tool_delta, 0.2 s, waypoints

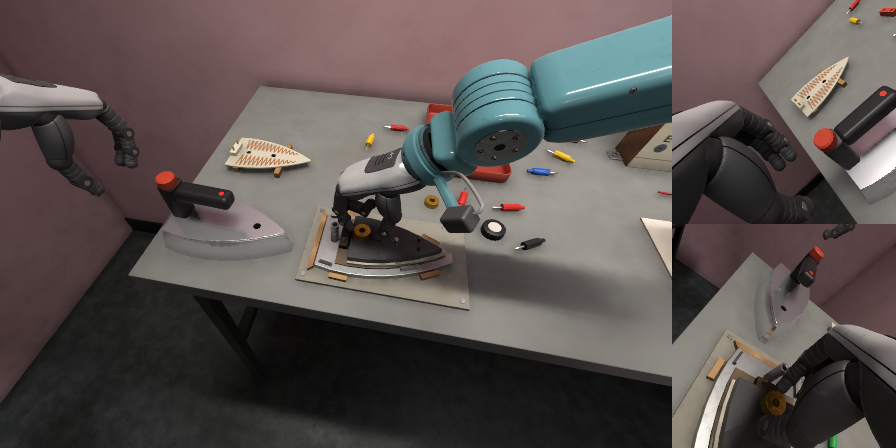R 39 351 279, 1 100 0, -91 1 41, 15, tips 15 26 125, 15 68 125, 7 43 74. L -285 267 305, 0 100 0, -25 0 -97, 38, tips 15 -20 125, 24 -73 126, 7 -74 126. Base. Camera 1204, 0 77 63, 100 0 0

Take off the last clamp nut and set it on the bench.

R500501500500500535501t500500500i500500500m500501500 L500500500t500500500i500500500m501500500 B500500500
